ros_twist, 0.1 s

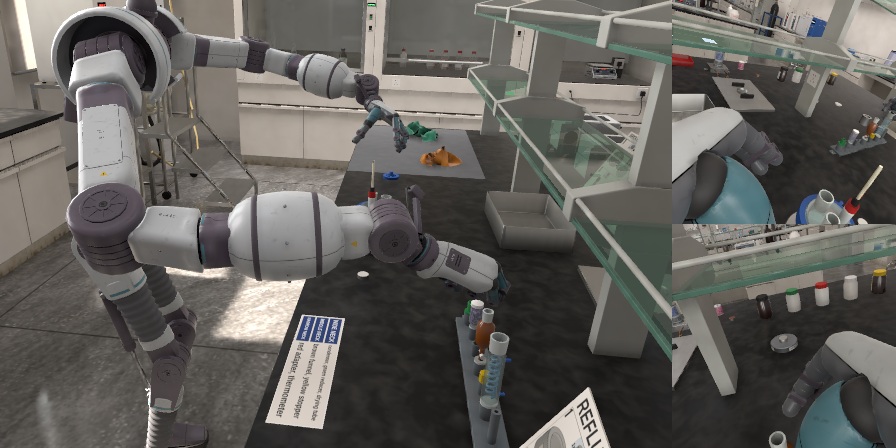R 740 -616 1008, 39 53 -76, 80 -60 -1, 32, tips 21 22 153, 22 94 154, 9 55 93. L 700 209 1085, -40 -65 -65, -85 53 -1, 119, tips 21 14 152, 30 -130 154, 6 -130 154. Base. Camera 364 -1474 1512, 11 92 -39, 99 -11 3

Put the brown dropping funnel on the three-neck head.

right_twist: {linear: {x: 0.012, y: -0.080, z: -0.012}, angular: {x: 0.00, y: 0.00, z: 0.00}}
right_gripper: {position: 0.033}
right_thumb: {thumb_x: 0.000, thumb_y: 0.000, thumb_z: 0.000}
right_index: {index_x: 0.000, index_y: 0.000, index_z: 0.000}
right_middle: {middle_x: 0.000, middle_y: 0.000, middle_z: 0.000}
left_twist: {linear: {x: 0.000, y: 0.000, z: 0.000}, angular: {x: 0.00, y: 0.00, z: 0.00}}
left_gripper: {position: 0.119}
left_thumb: {thumb_x: 0.000, thumb_y: 0.000, thumb_z: 0.000}
left_index: {index_x: 0.000, index_y: 0.000, index_z: 0.000}
left_middle: {middle_x: 0.000, middle_y: 0.000, middle_z: 0.000}
cmd_vel: {linear: {x: 0.000, y: 0.000}, angular: {z: 0.00}}
